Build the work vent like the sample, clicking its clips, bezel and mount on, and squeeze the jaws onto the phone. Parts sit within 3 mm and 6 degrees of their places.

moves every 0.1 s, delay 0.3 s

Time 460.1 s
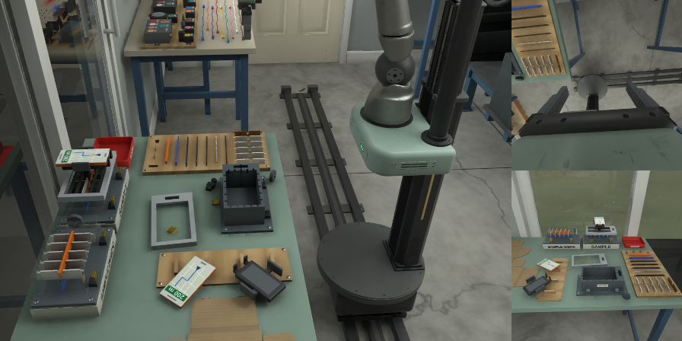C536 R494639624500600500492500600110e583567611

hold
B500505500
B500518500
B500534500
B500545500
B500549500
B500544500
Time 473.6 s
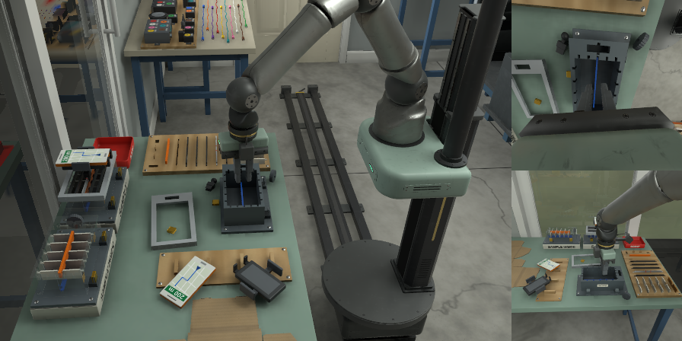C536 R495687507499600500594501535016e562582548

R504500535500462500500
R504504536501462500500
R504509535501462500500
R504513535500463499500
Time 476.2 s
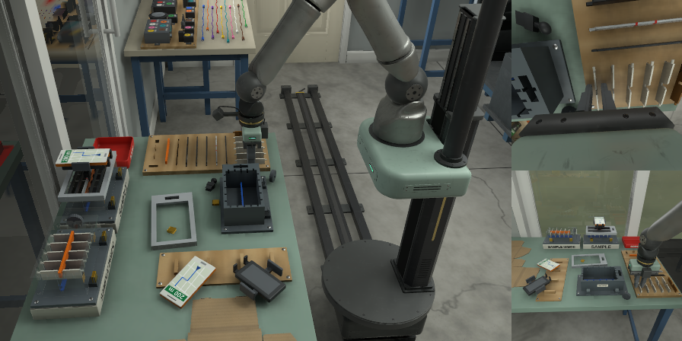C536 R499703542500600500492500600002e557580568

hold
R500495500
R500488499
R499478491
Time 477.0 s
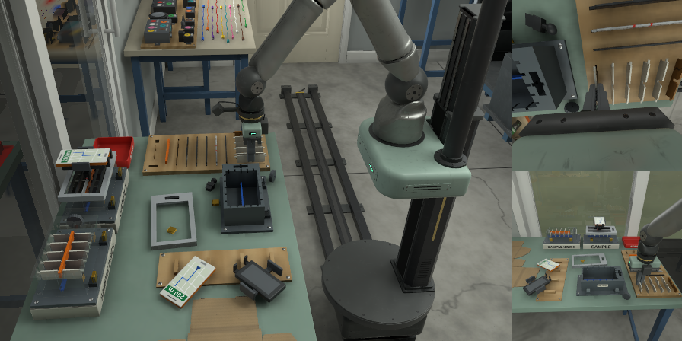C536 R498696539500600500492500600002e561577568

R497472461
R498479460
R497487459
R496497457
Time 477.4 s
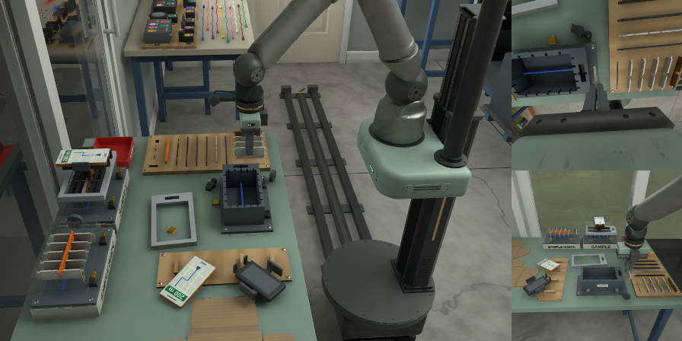C536 R497681524500600500492500600002e564576563

R497505456
R497512455
R497516456
R497518464
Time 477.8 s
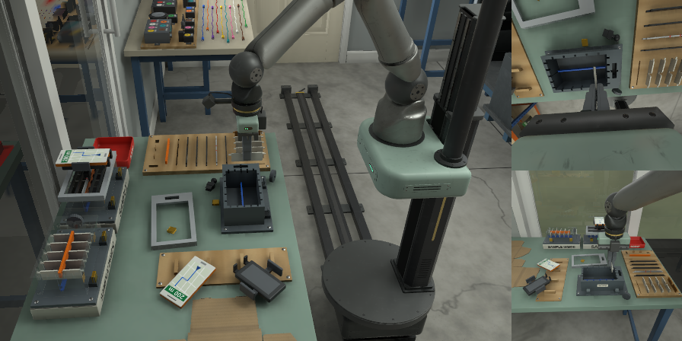C536 R496677505500600500492500600002e560581555

R498517475
R499513487
R500509496
R500505500
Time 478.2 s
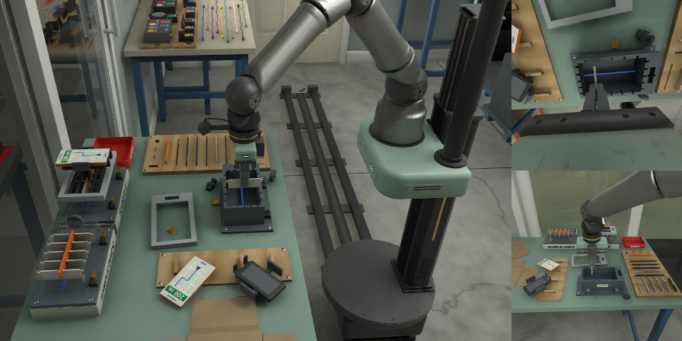C536 R495684488500600500492500600002e554589545

hold
hold
hold
hold
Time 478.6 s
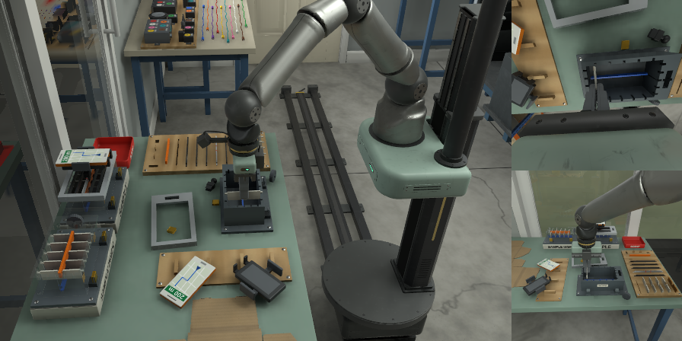C536 R495687486500600500492500600002e553590544

R500504501500501500500
R500508501
R500510501500500497500
R501509500500500494500
R500507500
R501504499
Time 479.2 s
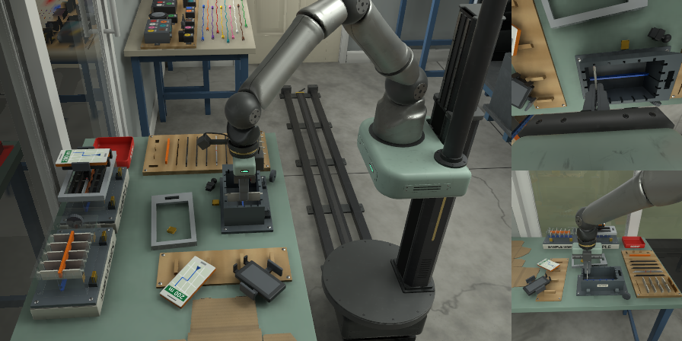C536 R495690486501600500493500600002e552592543

R500501500
R499501501501500499500
R499501501
R498502500500500501500
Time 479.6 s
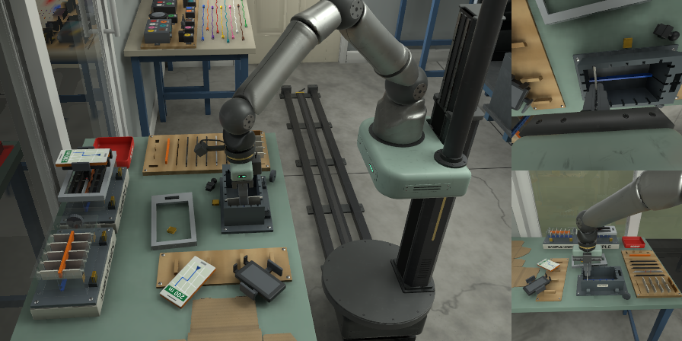C536 R495692486506600500493500600002e550593543

R499503500499500503500
R499503500499500504500
R499503500500500504500
R500503500
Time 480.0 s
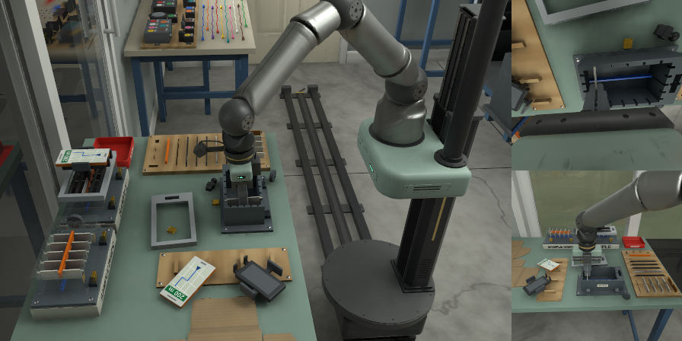C536 R495693486505600500493500600002e550593543

R500502500500500501500
hold
hold
R500502500
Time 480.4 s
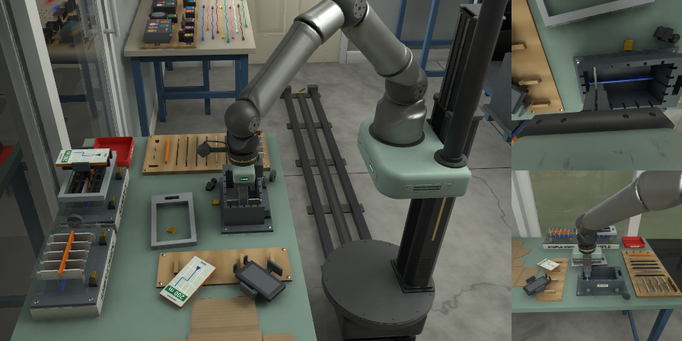C536 R495694486500600500493500600002e551593542

R500504500
R500506500
R500506500500500500510
R500504500500500500508
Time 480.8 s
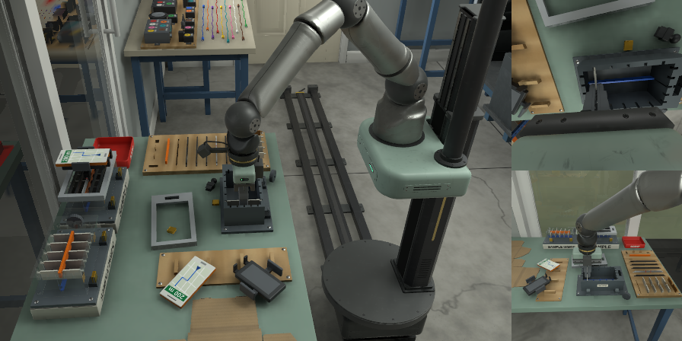C536 R495695486500600500493500600002e551593542

hold
hold
hold
hold
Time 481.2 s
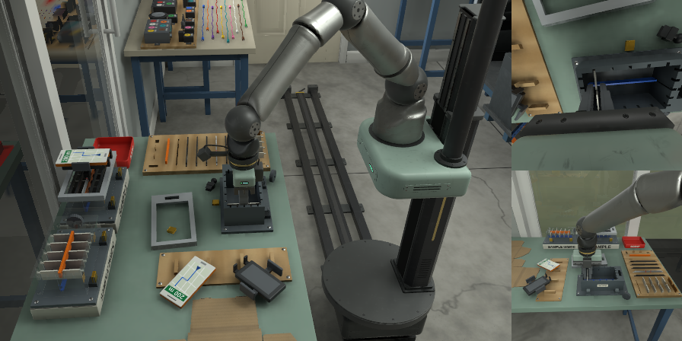C536 R495697486500600500493500600012e551593542

hold
hold
R500497500
R500493500
R500488501
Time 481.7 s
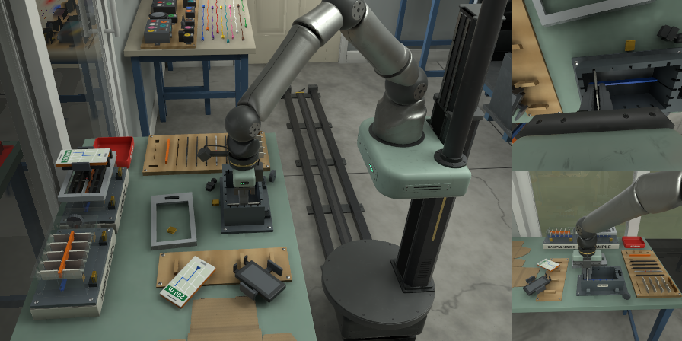C536 R495697486500600500493500600010e551593542

R501483504500500500504
R501479513
R501478523
R502477534
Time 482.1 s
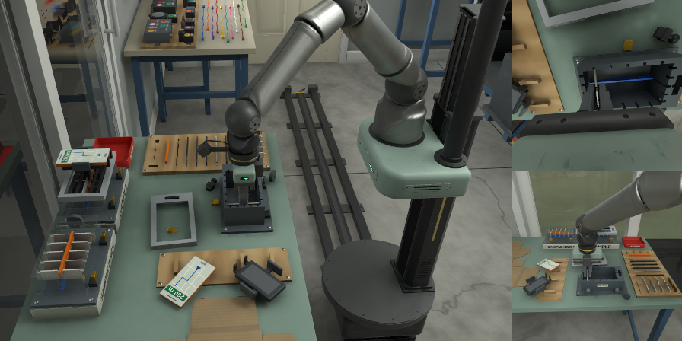C536 R495691487500600500493500600014e552591543

R503478541
R502480545
R502485545
R503492545
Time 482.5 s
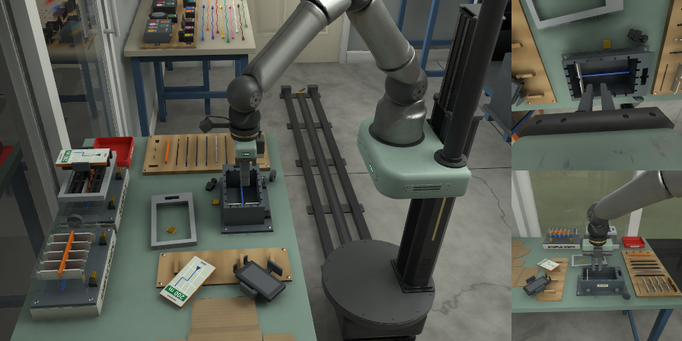C536 R496682501500600500493500600014e558583553

R503499544
R502507544
R502514544
R502520544
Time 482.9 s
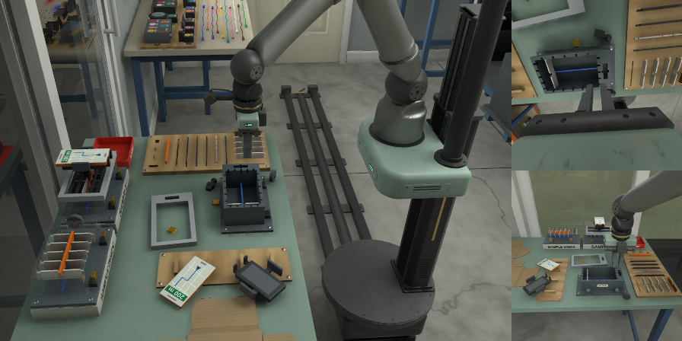C536 R497678520500600499493501600014e565576563

R502524543
R502525540
R502524534
R501520520
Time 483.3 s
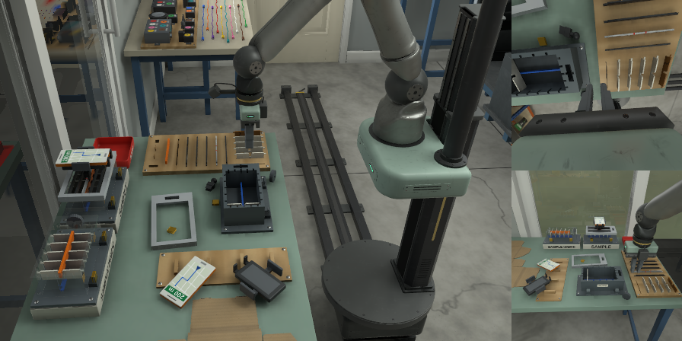C536 R498686540500600500493500600014e565575569

R500514507
R500507501
R500502500
hold
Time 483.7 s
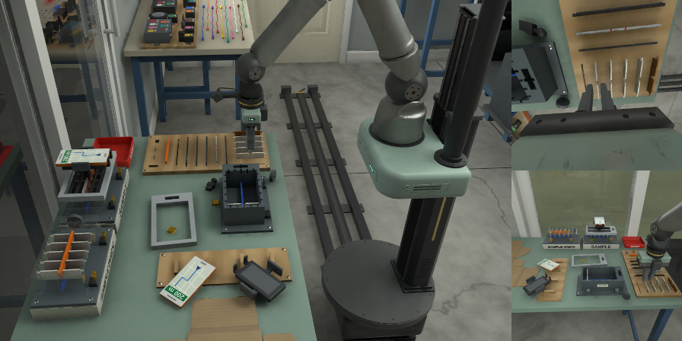C536 R498695549500600500493500600014e562576572

hold
hold
R500505500
R500511500e492504501
R499515500501499500500e490506501
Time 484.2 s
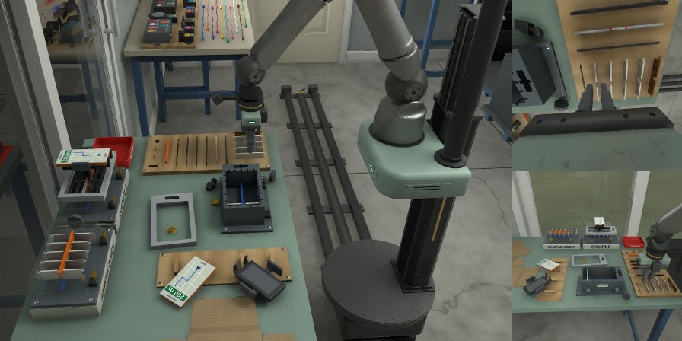C536 R498695549500600500493500600014e562576572

R500514500
R500511499500500500500
R500507499
R500503500
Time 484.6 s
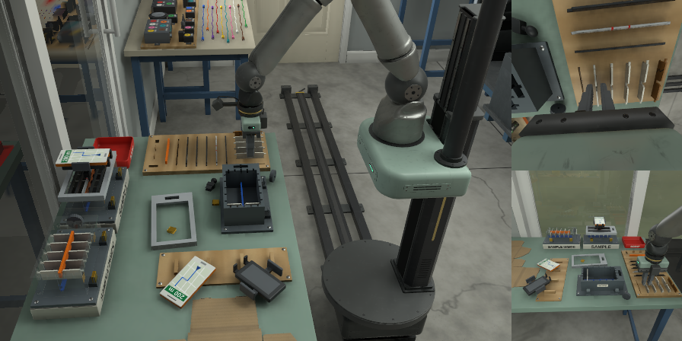C536 R498701550500600501492499600014e558578572

hold
R500500500500500500486
hold
hold
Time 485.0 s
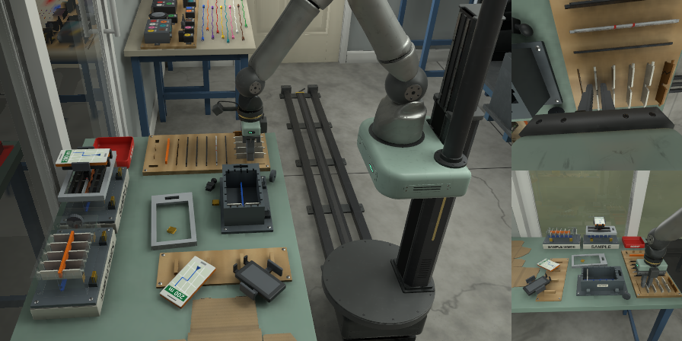C536 R498703549500600500492500600014e557579571

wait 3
R500495500
R500488499
R500478497
R499471492
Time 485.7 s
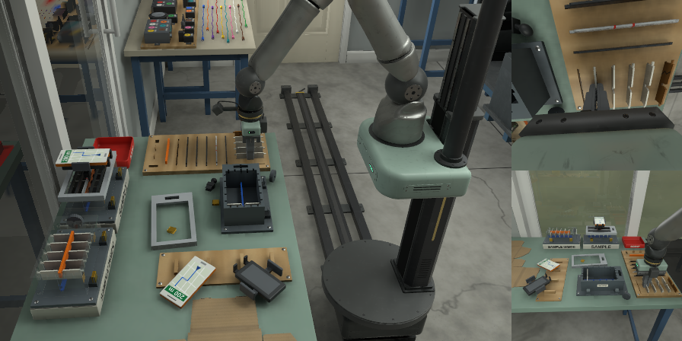C536 R498703549500600500492500600002e558579572

R498472478
R498478464
R497481457
R497483455
